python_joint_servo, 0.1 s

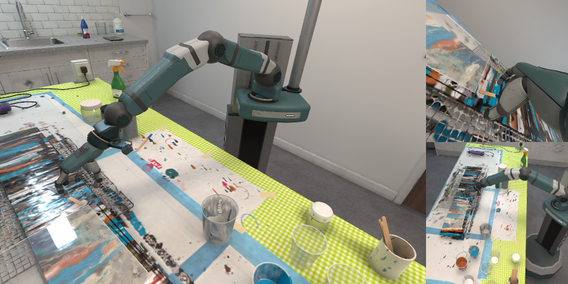R joints 52 62 61 12 -1, 551 -606 72, 9 -13 -99, 62 -77 15, 44, tips 15 6 123, 15 85 121, 6 44 74. Torso joints 671. Camera 1047 -266 561, -84 5 -53, 2 100 6
arm.servo_j([0.908, 1.082, 1.057, 0.203, -0.019])
arm.gripper.move(0.044)
arm.move_thumb(0.015, 0.006, 0.123)
arm.move_index(0.015, 0.085, 0.121)
arm.move_middle(0.006, 0.044, 0.074)
torso.move(0.671)

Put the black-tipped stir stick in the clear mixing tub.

arm.servo_j([0.907, 1.104, 1.017, 0.233, -0.041])
arm.gripper.move(0.030)
arm.move_thumb(0.016, 0.017, 0.107)
arm.move_index(0.016, 0.075, 0.108)
